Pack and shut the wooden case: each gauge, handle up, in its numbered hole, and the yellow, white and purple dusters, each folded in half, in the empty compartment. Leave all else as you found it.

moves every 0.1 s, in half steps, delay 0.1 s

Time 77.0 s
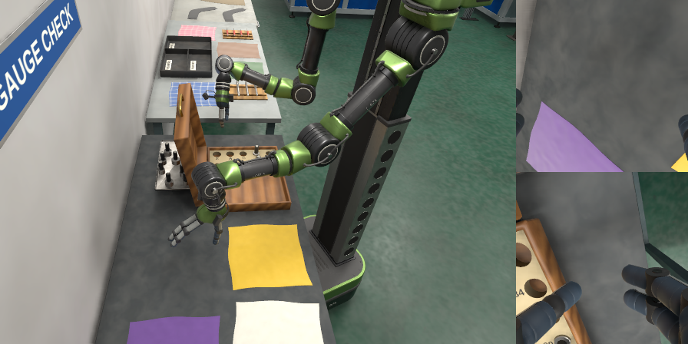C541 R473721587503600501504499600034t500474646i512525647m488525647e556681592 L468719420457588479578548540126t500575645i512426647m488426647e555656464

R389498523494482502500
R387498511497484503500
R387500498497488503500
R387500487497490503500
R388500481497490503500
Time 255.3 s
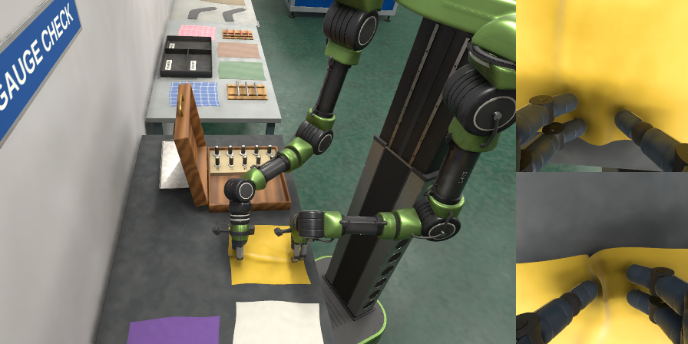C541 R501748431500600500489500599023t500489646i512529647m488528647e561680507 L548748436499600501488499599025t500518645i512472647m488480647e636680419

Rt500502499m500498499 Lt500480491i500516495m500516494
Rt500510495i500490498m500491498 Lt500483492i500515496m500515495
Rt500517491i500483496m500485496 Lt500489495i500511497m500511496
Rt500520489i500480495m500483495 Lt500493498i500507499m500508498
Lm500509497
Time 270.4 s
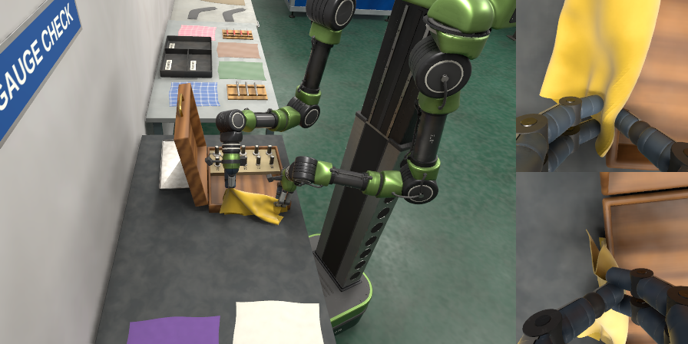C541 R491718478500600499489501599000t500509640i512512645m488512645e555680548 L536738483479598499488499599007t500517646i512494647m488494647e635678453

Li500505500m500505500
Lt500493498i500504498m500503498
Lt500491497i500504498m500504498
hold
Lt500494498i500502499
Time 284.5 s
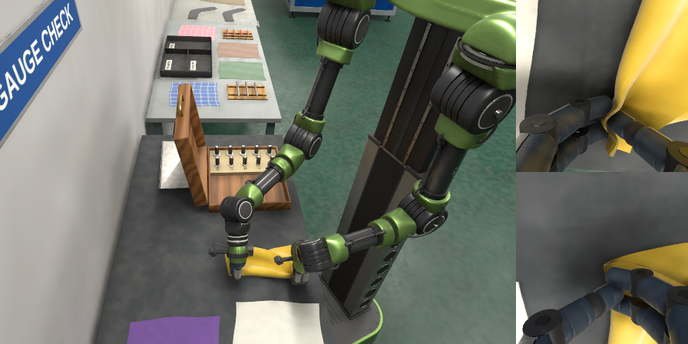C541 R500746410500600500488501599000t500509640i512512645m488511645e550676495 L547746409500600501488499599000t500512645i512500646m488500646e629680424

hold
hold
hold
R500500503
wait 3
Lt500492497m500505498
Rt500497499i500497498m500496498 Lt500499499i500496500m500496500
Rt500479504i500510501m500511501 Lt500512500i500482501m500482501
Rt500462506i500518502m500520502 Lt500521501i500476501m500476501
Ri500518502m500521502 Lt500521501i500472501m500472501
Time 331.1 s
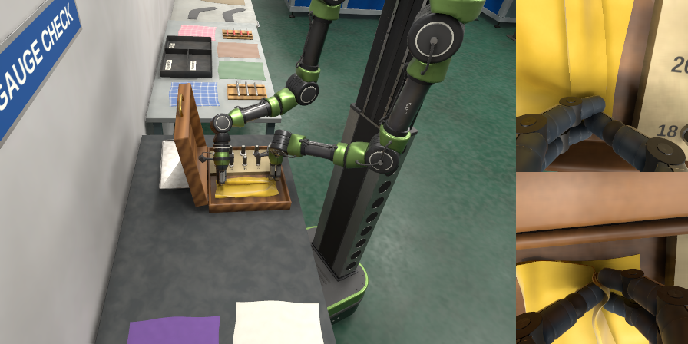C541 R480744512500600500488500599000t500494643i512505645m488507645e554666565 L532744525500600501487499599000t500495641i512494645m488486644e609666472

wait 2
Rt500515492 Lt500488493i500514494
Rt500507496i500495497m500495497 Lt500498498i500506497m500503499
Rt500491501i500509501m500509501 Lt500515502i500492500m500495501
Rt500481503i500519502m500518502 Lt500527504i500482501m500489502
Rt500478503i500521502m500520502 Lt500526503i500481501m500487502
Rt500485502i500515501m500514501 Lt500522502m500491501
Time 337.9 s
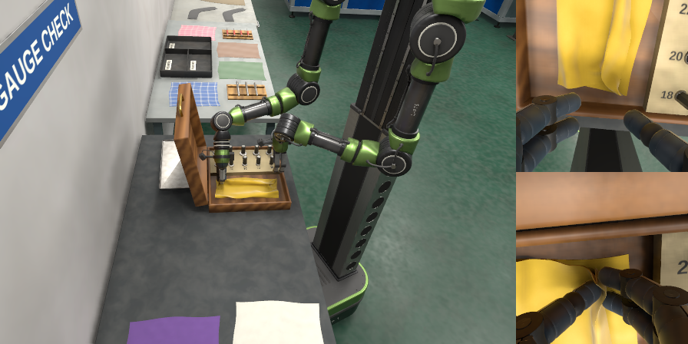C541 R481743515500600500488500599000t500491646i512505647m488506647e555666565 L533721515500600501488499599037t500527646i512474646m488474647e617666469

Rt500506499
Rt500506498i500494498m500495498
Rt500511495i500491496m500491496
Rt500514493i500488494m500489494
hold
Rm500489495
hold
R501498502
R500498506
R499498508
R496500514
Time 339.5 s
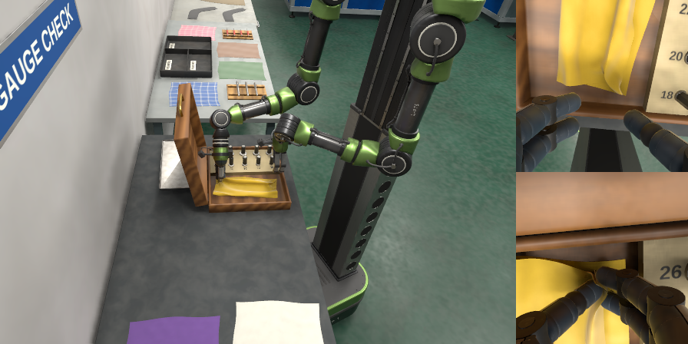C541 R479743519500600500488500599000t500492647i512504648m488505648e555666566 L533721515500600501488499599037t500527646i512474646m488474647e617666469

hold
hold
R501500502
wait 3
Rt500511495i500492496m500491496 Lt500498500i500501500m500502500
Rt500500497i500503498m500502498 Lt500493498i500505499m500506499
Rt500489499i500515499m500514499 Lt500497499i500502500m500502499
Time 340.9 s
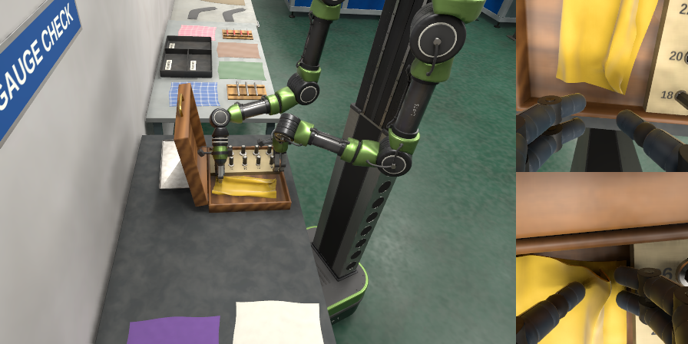C541 R479743519500600500488500599027t500476645i512520646m488520646e555666566 L533721515500600501488499599024t500520644i512479646m488479646e617666469

Ri500505501m500505501
Ri500506501m500505501 Li500499500
R501494502m500506501 L503498497
R504482502i500506501m500506502 L505498493
R506466500i500506501 L508496485
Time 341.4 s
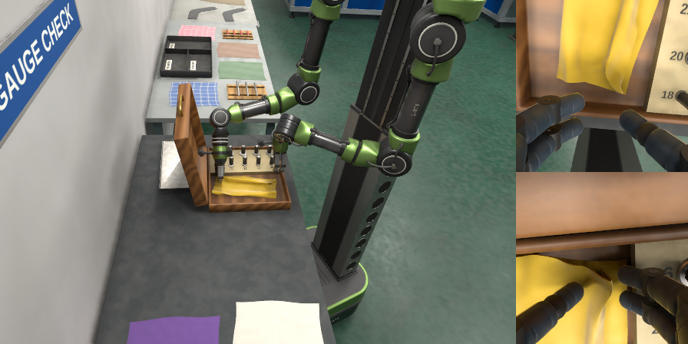C541 R479742519500600500488500599031t500476645i512523647m488524646e555666566 L533721514500600501487499599030t500524646i512477647m488477647e617666468

R507448496 L511496479
R515438487i500499500m500498500 L516496473
R524440476i500497500m500497499 L517496471
R535444470 L519498470
R538448464 L519498470
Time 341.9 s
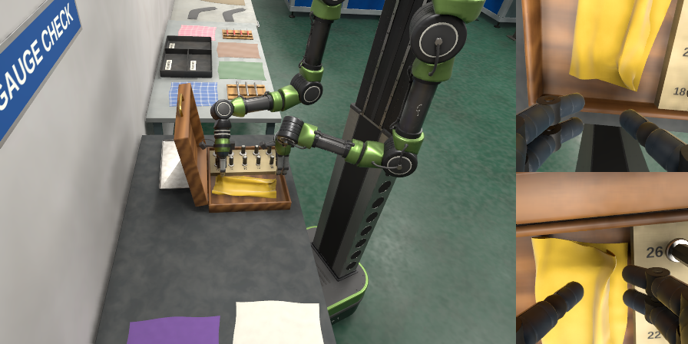C541 R481732517500600500488500599032t500476645i512525647m488524647e558666567 L536720510500600501488499599030t500524646i512477647m488477647e620666468

R538452461 L515498468
R534458457 L515498468
R530464450 L513498467
R522472441 L512496468
R515478439 L512498468
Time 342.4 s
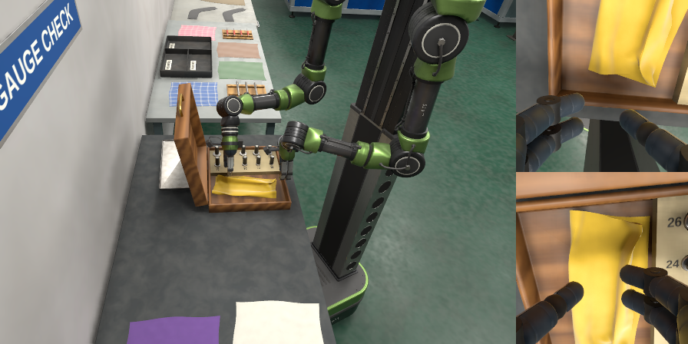C541 R489722506500600500488500599031t500476645i512524647m488524647e561666568 L539720502500600501487499599030t500524646i512477647m488477647e626665468

R511482440 L512498471
R509486450 L511498477
R508488461 L507498483
R507492475 L505498490
hold
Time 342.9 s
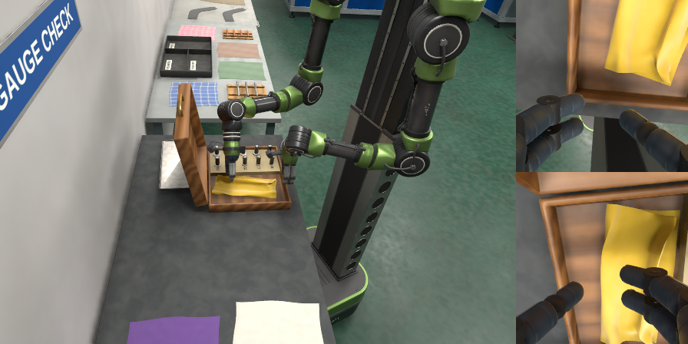C541 R491720496500600501488499599031t500476645i512524647m488524647e557666565 L540720497500600501488499599030t500524646i512477647m488477647e628665468

hold
L503500500
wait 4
R501500502
R500500503
hold
hold
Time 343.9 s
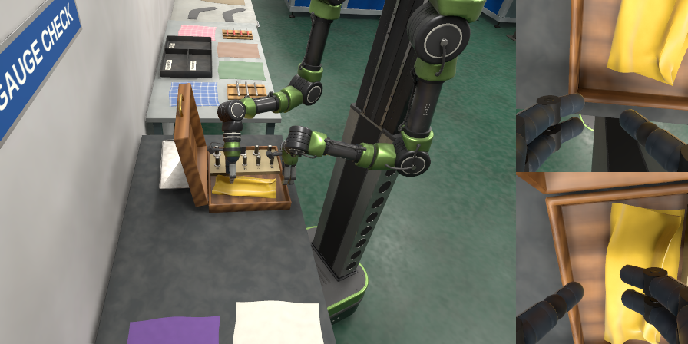C541 R490719496500600500488500599031t500476645i512524647m488524647e557666565 L540720497500600501488499599030t500524646i512477647m488477647e629664468

hold
hold
B502505500
B504513500
B507522500
B510530500
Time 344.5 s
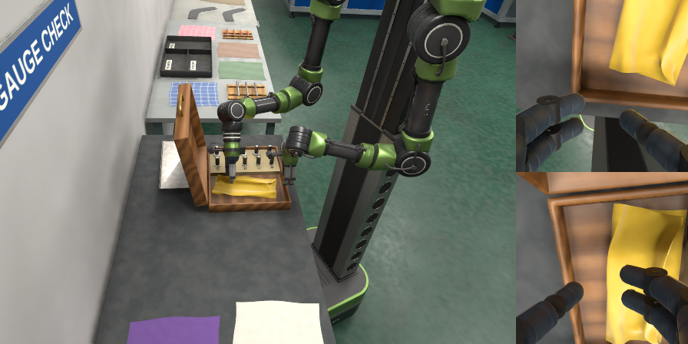C541 R491719493500600500488500599031t500476645i512524647m488524647e558666560 L541720494500600501488499599030t500524646i512477647m488477647e629664463

B514539500
B516547500
B518553501
B519557501
B520561500
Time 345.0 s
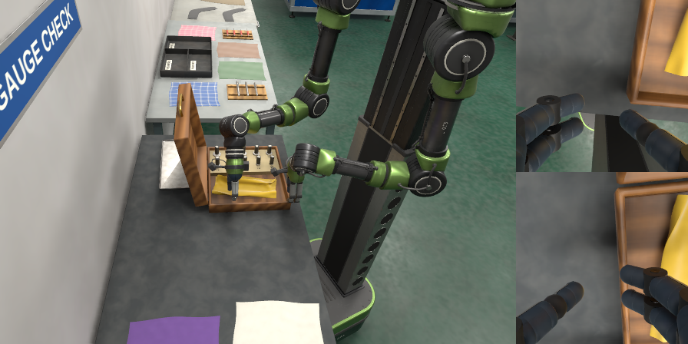C541 R495719467500600500488500599031t500476645i512524647m488524647e562666533 L545720468500600501487499599030t500524646i512477647m488477647e634664436

B521564500
B522566501
B523565501
B522564500
B521561500
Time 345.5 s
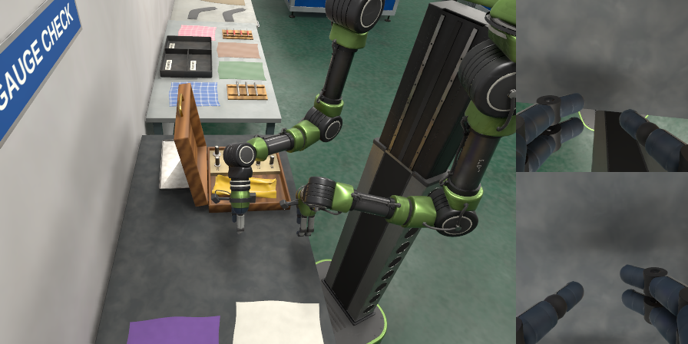C541 R501719430500600500488500599031t500476645i512524647m488524647e568666497 L551720432500600501487499599030t500524646i512477647m488477647e639664400

B519558500
B518552501
B515546500
B513539500
B510531500
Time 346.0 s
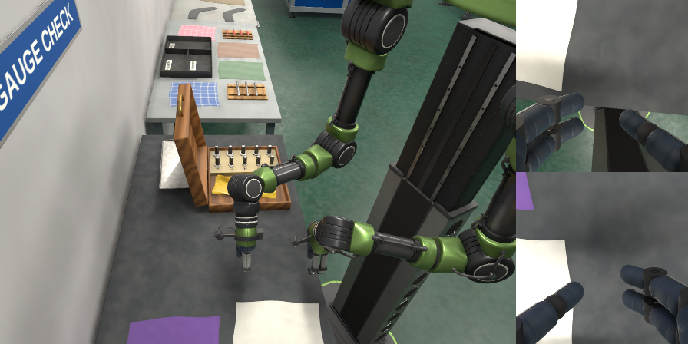C541 R506719400500600501488499599031t500476645i512524647m488524647e572666469 L556720402500600501487499599030t500524646i512477647m488477647e644664372

B508522501
B505513500
hold
hold
hold
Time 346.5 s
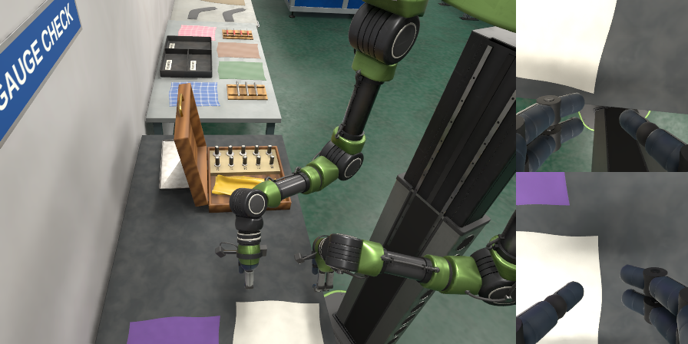C541 R507719391500600500488500599031t500476645i512524647m488524647e573666462 L557720393500600501487499599030t500524646i512477647m488477647e645664365

hold
hold
hold
R502508493t500495500i500504500m500504500 L502508493t500505500i500495500m500495500
R502520493 L503518492
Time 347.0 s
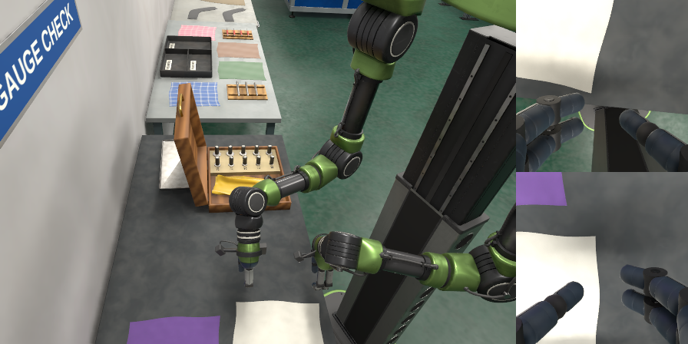C541 R507719392500600500488500599031t500476645i512524647m488524647e573666462 L557720393500600501487499599030t500524646i512477647m488477647e645664365

R502534487m500504500 L502534487
R502544485 L502544485497500500500t500502500
R501550480 L501552480
R501554477 L501554477
R501556477 L502556475
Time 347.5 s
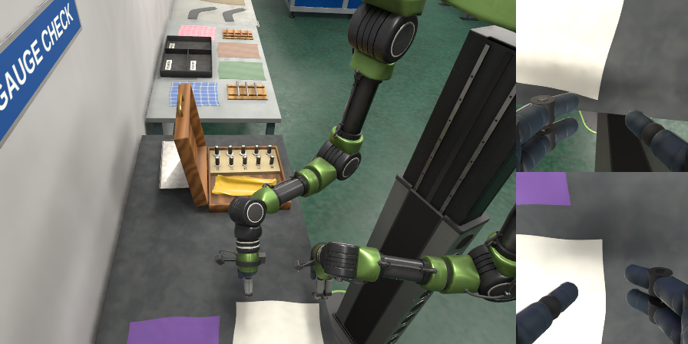C541 R507728389500600500488500599040t500471645i512527647m488528647e571666460 L557728390500600500487500599040t500529646i512472647m488472647e645665366

R501556480 L501554477498500501500
R502556485 L501556483
R502554490 L501556489
R502552493 L502552493
R500546497 L502546496
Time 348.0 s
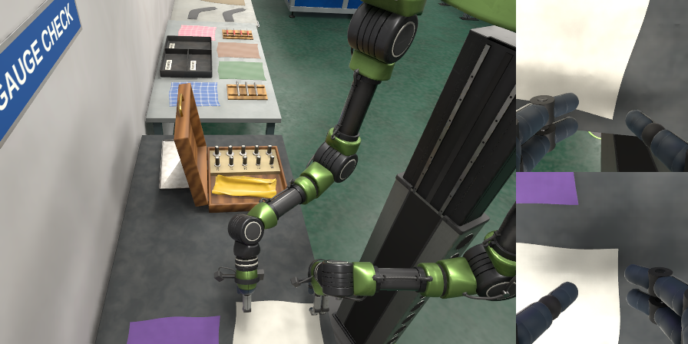C541 R507740385500600500488500599040t500471645i512527647m488528647e568665457 L557740386500600500487500599040t500529646i512472647m488472647e643665367

R502538499 L502536499
R503526500 L503528500
R503514500 L503516500
hold
hold
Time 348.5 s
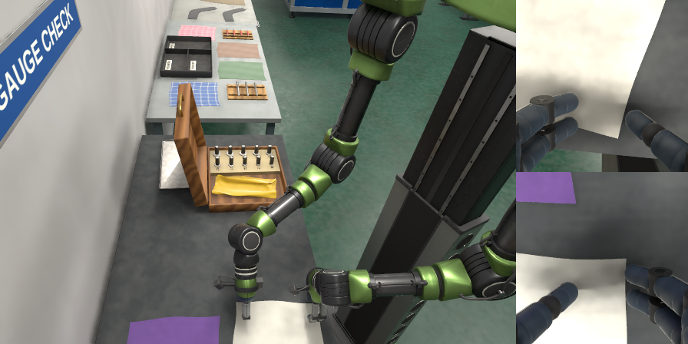C541 R507747384500600500488500599040t500471645i512527647m488528647e567665456 L557747385500600500487500599040t500529646i512472647m488472647e642665367

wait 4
L500498503
hold
hold
hold
R500502500 L500502500
R500504500 L502504499
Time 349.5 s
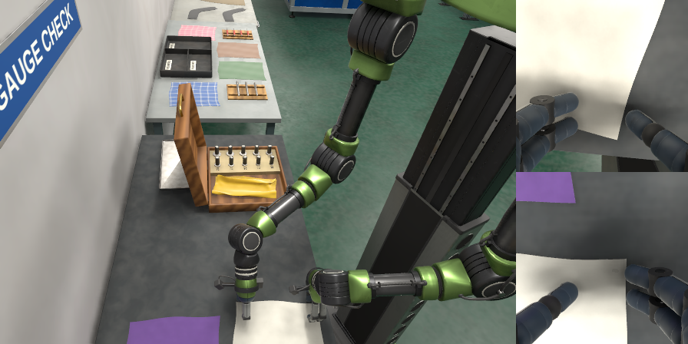C541 R507747384500600500488500599040t500471645i512527647m488528647e567665456 L557747386500600499487500599040t500529646i512472647m488472647e642665367

R500504500 L503506500
R501504502 L501506502
R501504502 L501506502
R501506502 L501504502
L501504502
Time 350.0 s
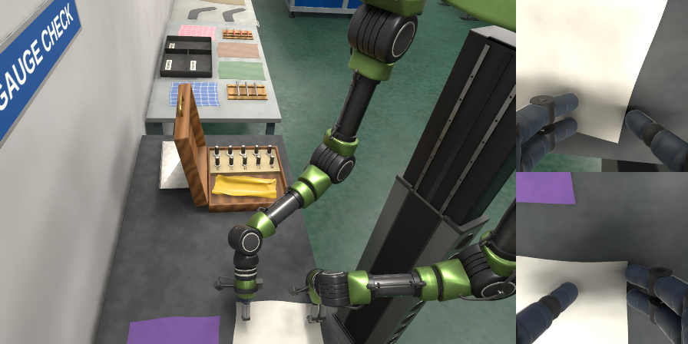C541 R506748384500600500488500599040t500471645i512527647m488528647e566665455 L557748386500600499487501599040t500529646i512472647m488472647e641665367

hold
Ri500501500
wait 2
Rt500504500i500495500m500495500 Lt500495500i500505500m500505500
hold
Rt500504500m500495500 L503504500499500498500t500495500
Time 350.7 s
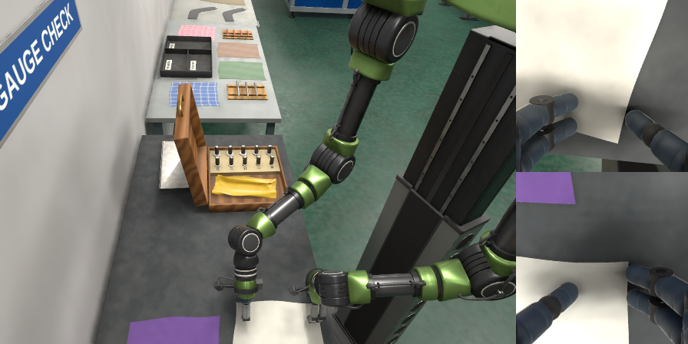C541 R506748384500600500488500599038t500472645i512527647m488526647e566665455 L557748386500600499487501599038t500527646i512473647m488472647e641665367

R503502503t500505500i500494500m500495500 Lt500495500i500505500m500501500
R503502503i500494500m500495500 Lt500495500i500505500m500499500
Rt500505500i500494500m500495500 Lt500494500i500505500m500499500
Rt500500499i500494500m500495500 Lt500494500i500505500
Ri500494500m500495500 Lt500493499i500505500
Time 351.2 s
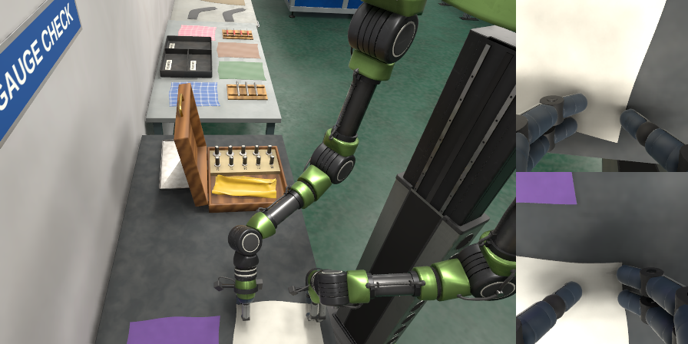C541 R506748384500600500488500599027t500475646i512519647m488519647e566665455 L557748386500600499487501599031t500524646i512481647m488472647e641665367

Rt500499500i500494500m500495500 Lt500493499i500505500
Ri500494500m500495500 Lt500493499i500505500
Rt500499501i500494500m500494500 Lt500494500i500505500
Ri500493499m500494500 Lt500494500i500505500
Ri500493499m500494500 Lt500494500i500506500
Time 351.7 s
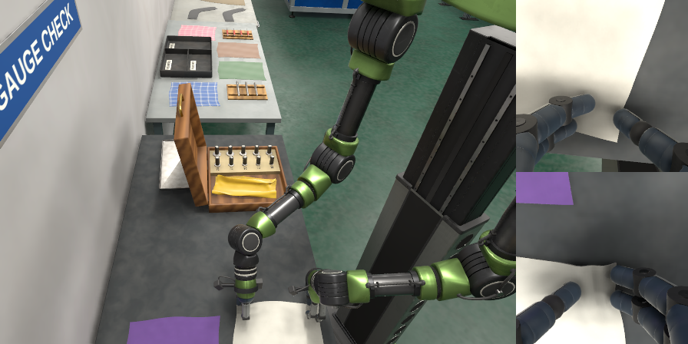C541 R506748385500600500488500599023t500473646i512515648m488512647e566665455 L557748386500600499487501599022t500518646i512487647m488472647e641665367

Ri500492499m500494500 Lt500493499i500505500
Ri500494500m500494500 Lt500493499i500505500
Rt500499500i500495500m500494500 Lt500493499i500506500
Ri500494500m500493499 Lt500493499i500506500
Ri500494500m500493499 Lt500494500i500506500
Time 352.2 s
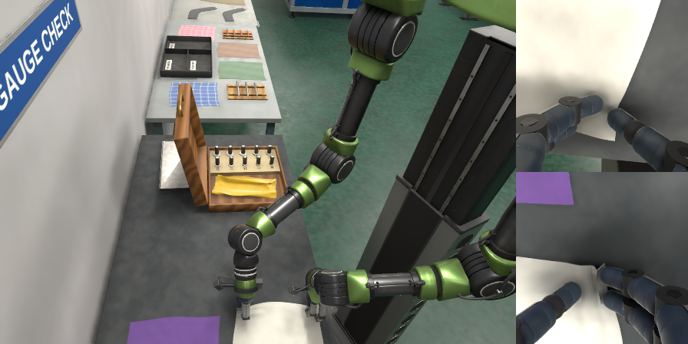C541 R506748385500600500488500599016t500473646i512506647m488507648e566665455 L557748386500600499487501599011t500511646i512493647m488472647e641665367

Rt500504499i500498499m500495498 Lt500494500i500501499
Rt500510497i500495497m500492496 Lt500494500i500500499
Rt500515495i500491495m500488494 Lt500497499i500504499m500501500
Rt500515495i500491495m500489494 Lt500492496i500509497m500506499
Lt500487493i500514495m500510498
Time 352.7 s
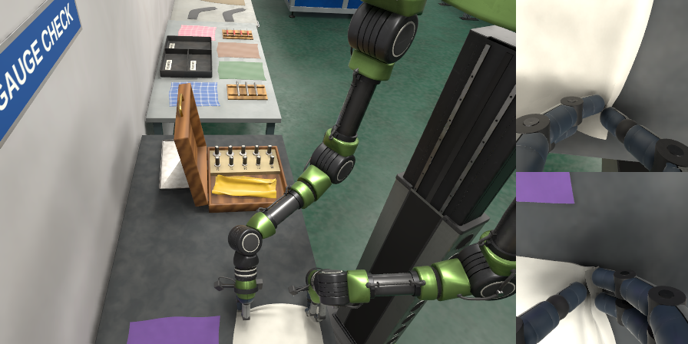C541 R506749384500600500488500599000t500482643i512498644m488498644e566665455 L557748386500600499487501599007t500507646i512493648m488472647e641665367

Ri500493497m500492497 Lt500484491i500516493m500512497
hold
hold
Rt500510497m500492496 Lt500489495
hold
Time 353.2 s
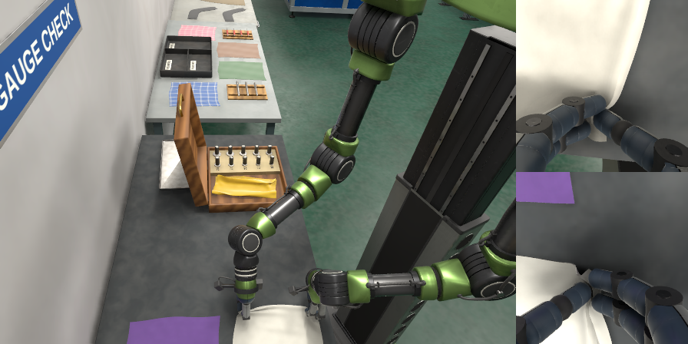C541 R507748384500600500488500599000t500482643i512498644m488498645e566665455 L557748386500600499487501599000t500501643i512494648m488485644e641665367

hold
Rm500492496 Li500516493m500501500
L503506500
Ri500493497
Li500517493m500501500
hold
Ri500493496
hold
R501500502t500515494i500489494m500488494 L503504500t500484491i500521490m500504498
R503496500t500516494i500489494m500487493 L503502500t500483490m500505498
R503492500 L503496500i500522489m500505498
R502486499i500489494 L503490500503500500500
R500480500t500516494i500488494m500487493 L503484500
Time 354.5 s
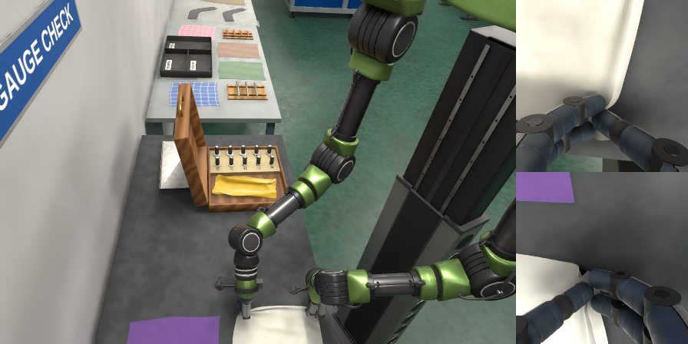C541 R507748384500600500487500599000t500483643i512497644m488497645e567665456 L556748386500600499487501599000t500500643i512495648m488488643e641665367

R502476499 L500478500
R502476499 L500478500503500500500
R503480500t500516493 L501480502
R500484500i500488493 L501484502
R501488502 L501488502
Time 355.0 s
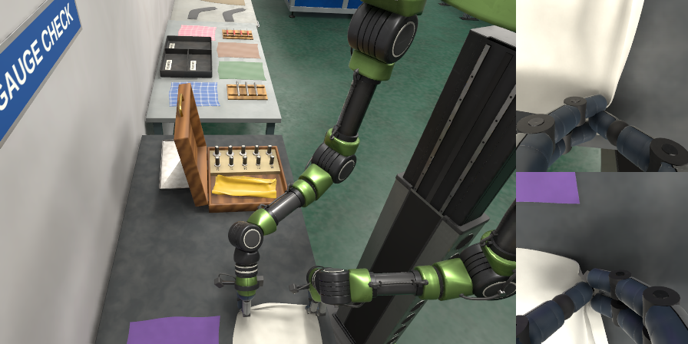C541 R507743384500600500488500599000t500483644i512497645m488497645e567665456 L556743385500600501487499599000t500498642i512495648m488489642e642665367

L501492502
R501494502
hold
L503498500
hold
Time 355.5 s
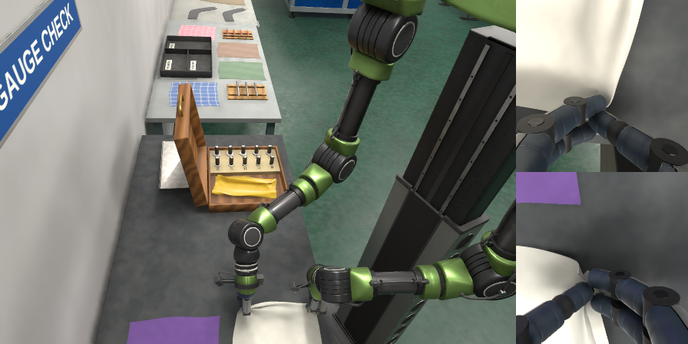C541 R507742384500600500488500599000t500483644i512497645m488497645e568665456 L556742386500600501487499599000t500498642i512495648m488489642e642665367

hold
R502490499 L500488500
R503476497 L500476500
R503458495 L502458499
R502446493 L502444499
R503438492 L502436499
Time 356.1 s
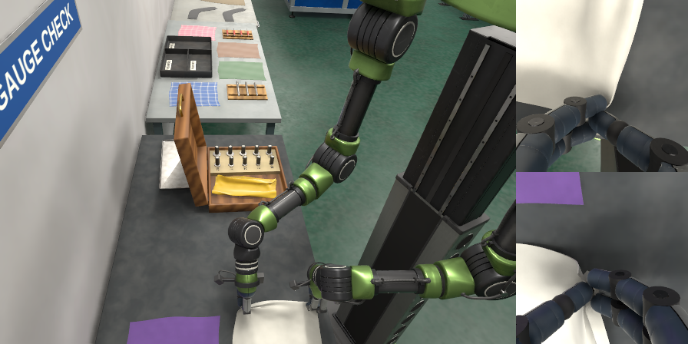C541 R507738383500600500487500599000t500483644i512497645m488497645e568665457 L556738385500600501487499599000t500498642i512495648m488489642e644665367

R503436492 L500432497
R503436492 L500432497
R502436493 L500432497
R502434493 L502432499
R502434493 L500432500
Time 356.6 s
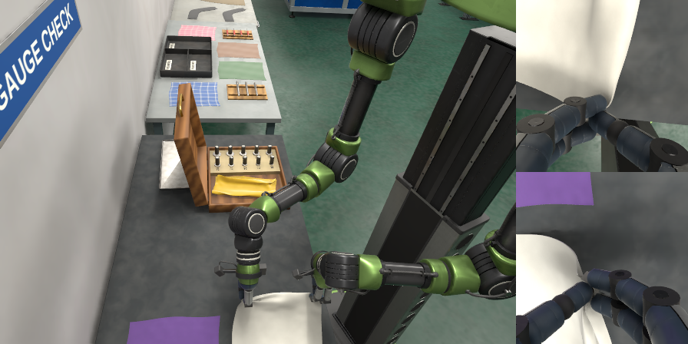C541 R507724382500600500488500599000t500483644i512497645m488497645e569665457 L556723385500600501487499599000t500498642i512495648m488489642e645665367

R502434496 L501432502
R502436499 L501432504
R501436502 L502432506
R501436502 L501434507
R501434504 L501434507
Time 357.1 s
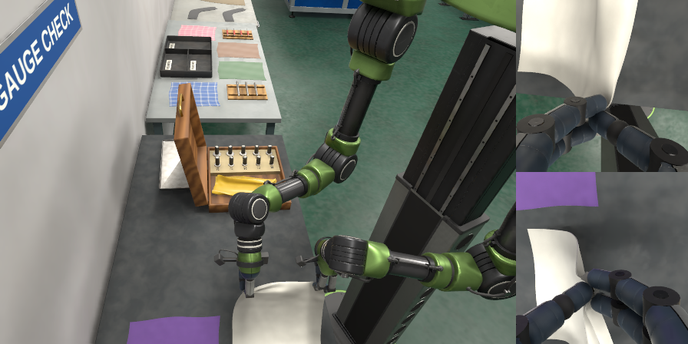C541 R507710381500600500488500599000t500483644i512497645m488497645e568665456 L556709385500600501487499599000t500498642i512495648m488489642e644665367

R501434504 L501432507
R501434504 L501432507
R500436503 L501432507
R500434503 L501432507
R503436503 L501432507
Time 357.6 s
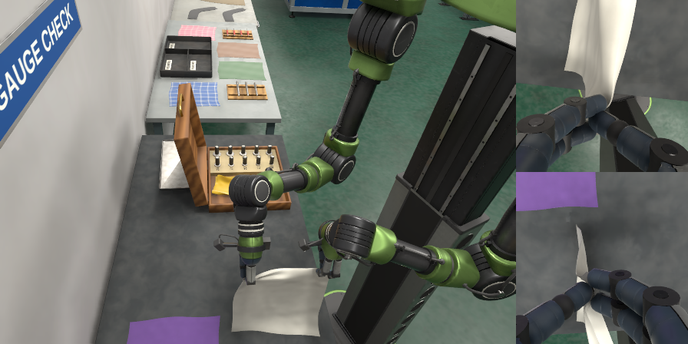C541 R507696381500600500488500599000t500483644i512497645m488497645e566665454 L556694386500600501487499599000t500498642i512495648m488489642e640665367

R503440503 L502438506
R503448503 L502446506
R501458502 L501456504
R501468502 L503468503
L503482503
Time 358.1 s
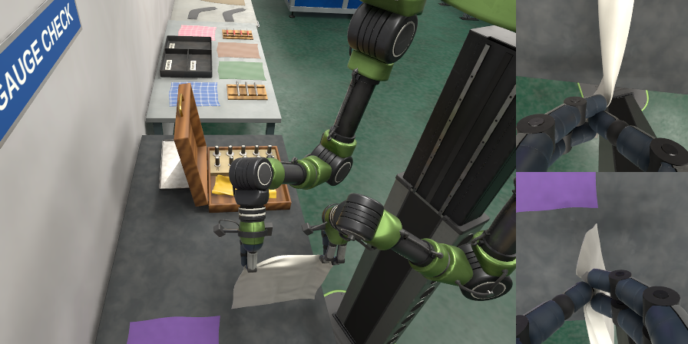C541 R507685382500600500488500599000t500483644i512497645m488497645e563664452 L556682387500600501487499599000t500498642i512495648m488489642e635666367

R501490502
L501496502
hold
hold
hold
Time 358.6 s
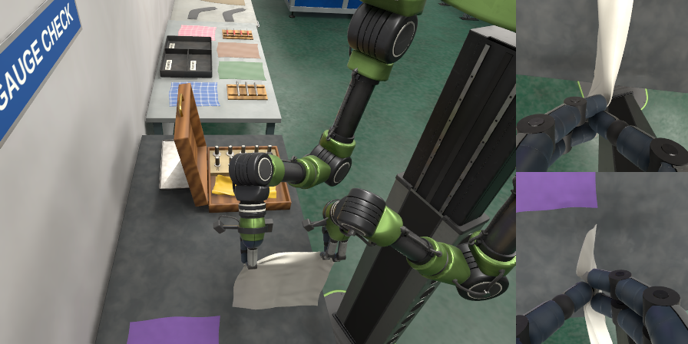C541 R507683382500600500488500599000t500483644i512497645m488497645e563664452 L556681387500600501487499599000t500498642i512495648m488489642e634666367

hold
hold
hold
hold
hold
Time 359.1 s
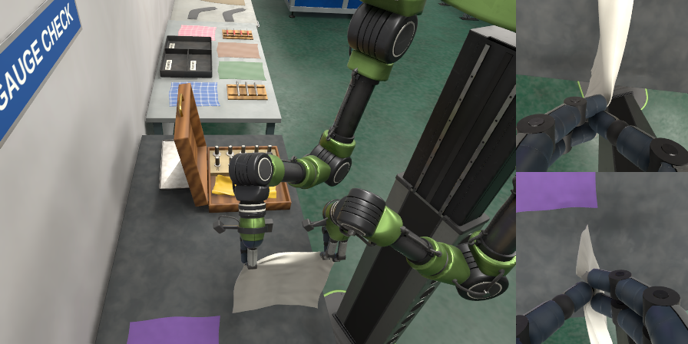C541 R507683382500600500488500599000t500483644i512497645m488497645e563664452 L556681387500600501487499599000t500498642i512495648m488489642e634666367

hold
hold
hold
hold
hold
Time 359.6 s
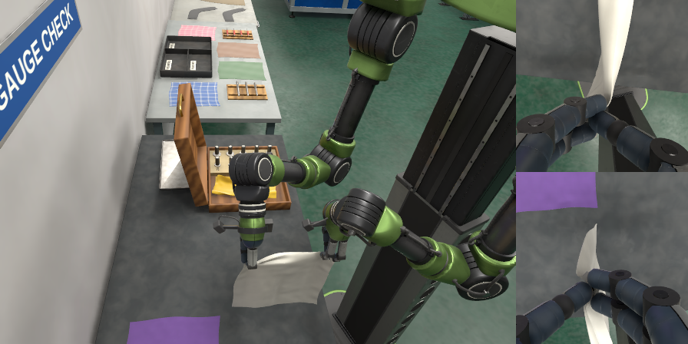C541 R507683382500600500488500599000t500483644i512497645m488497645e563664452 L556681387500600501487499599000t500498642i512495648m488489642e634666367

hold
hold
hold
hold
hold
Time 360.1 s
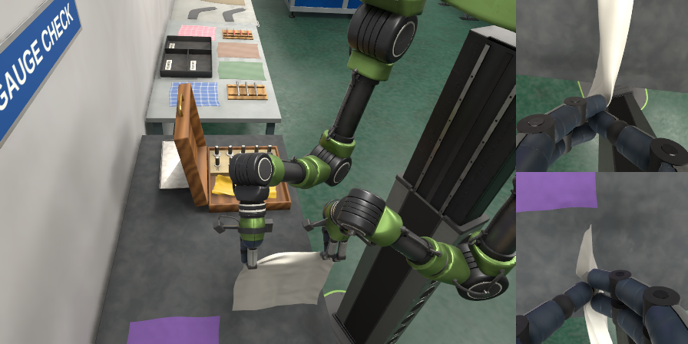C541 R507683382500600500488500599000t500483644i512497645m488497645e563664452 L556681387500600501487499599000t500498642i512495648m488489642e634666367

hold
hold
hold
hold
hold
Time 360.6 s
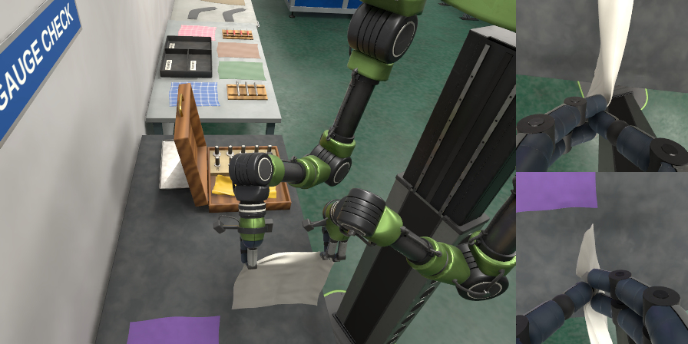C541 R507683382500600500488500599000t500483644i512497645m488497645e563664452 L556681387500600501487499599000t500498642i512495648m488489642e634666367

hold
hold
hold
hold
hold
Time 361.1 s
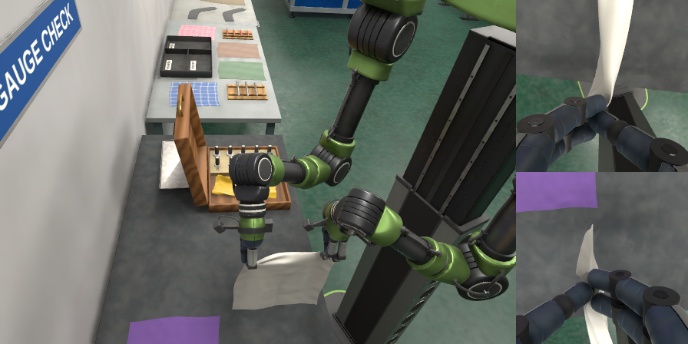C541 R507683382500600500488500599000t500483644i512497645m488497645e563664452 L556681387500600501487499599000t500498642i512495648m488489642e634666367

hold
hold
hold
hold
hold
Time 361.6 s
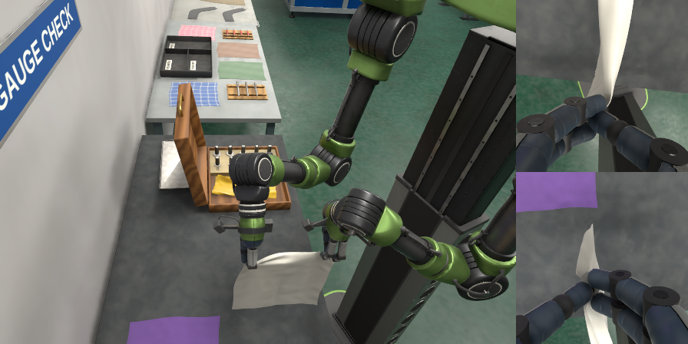C541 R507683382500600500488500599000t500483644i512497645m488497645e563664452 L556681387500600501487499599000t500498642i512495648m488489642e634666367

hold
B499497500
B497491500
B494482500
B490472500
B487463500
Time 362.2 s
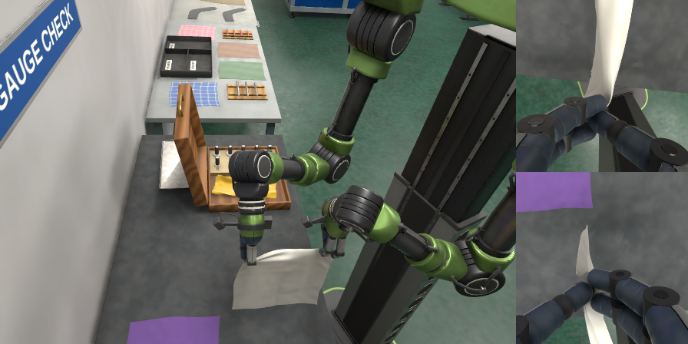C541 R506683388500600501488499599000t500483644i512497645m488497645e562664459 L555681393500600501487499599000t500498642i512495648m488489642e633666374

B485456500
B483449501
B481443501
B480440501
B479437500
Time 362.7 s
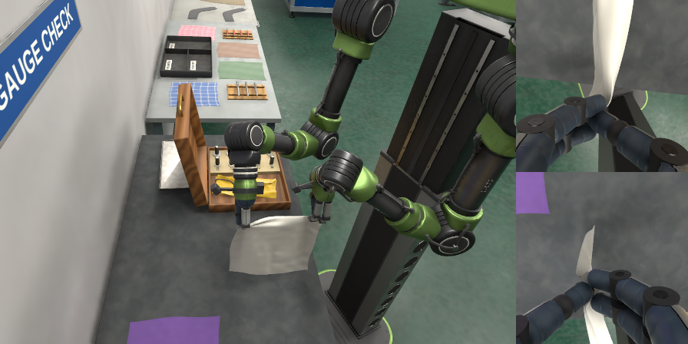C541 R501683418500600500487500599000t500483644i512497645m488497645e557664488 L550681424500600501487499599000t500498642i512495648m488489642e628666404

B478435500
B478435500
B478436501
B479438501
B480442500
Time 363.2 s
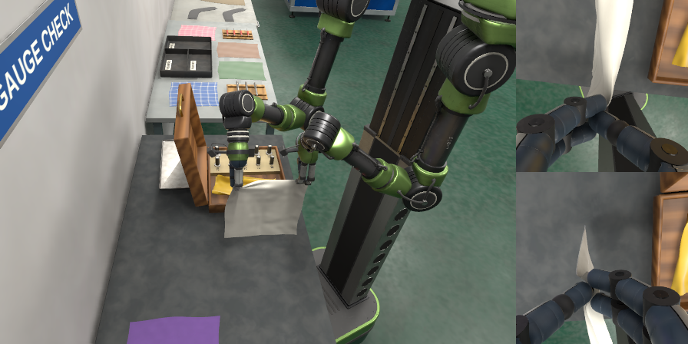C541 R495683454500600500487500599000t500483644i512497645m488497645e551664524 L544681460500600501487499599000t500498642i512495648m488489642e623666440

B482447500
B484453500
B487461501
B489469500
B492477500
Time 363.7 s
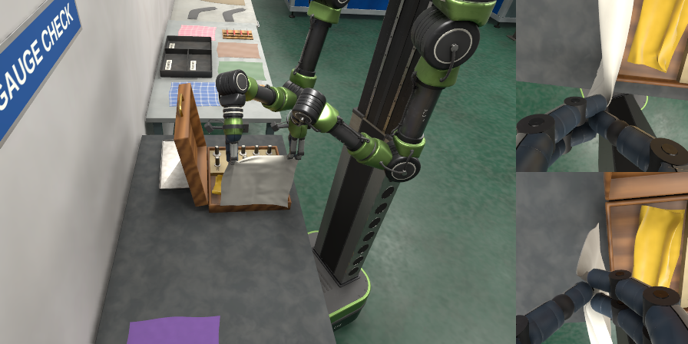C541 R491683478500600500487500599000t500483644i512497645m488497645e547664546 L540681484500600500486500599000t500498642i512495648m488489642e619666461

B496486500
L505500496
hold
hold
hold
